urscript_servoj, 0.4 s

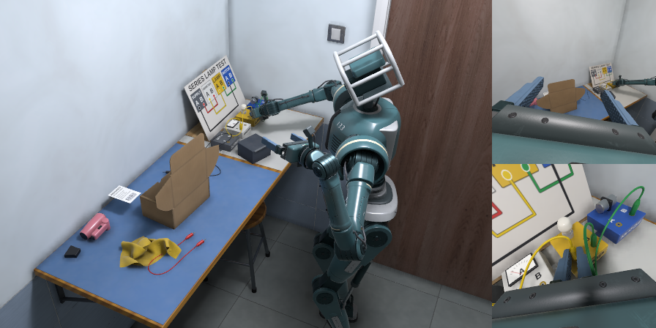R joints 28 68 -47 78 11 -51 89, 512 -640 70, 53 -65 -54, -77 -64 0, 12. L joints 13 64 53 120 -59 76 -22, 327 339 550, 68 -73 -7, -72 -65 -25, 110. Torso joints 444. Base. Camera 267 1760 1460, 10 -81 -58, -99 -12 0
servoj([0.4824, 1.1912, -0.8163, 1.3698, 0.1845, -0.8822, 1.5574]) # right
rq_move(228) # right
servoj([0.2334, 1.1151, 0.9304, 2.0983, -1.0284, 1.3178, -0.3810]) # left
rq_move(0) # left
set_torso([0.444])
set_base([0.000, 0.000, 0.0000])

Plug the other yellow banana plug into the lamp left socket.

servoj([0.4897, 1.1512, -0.8278, 1.3015, 0.2364, -0.8414, 1.5083]) # right
rq_move(254) # right
servoj([0.2347, 1.1281, 0.9141, 2.0996, -1.0306, 1.3014, -0.3789]) # left
set_torso([0.443])
set_base([0.000, 0.000, 0.0002])
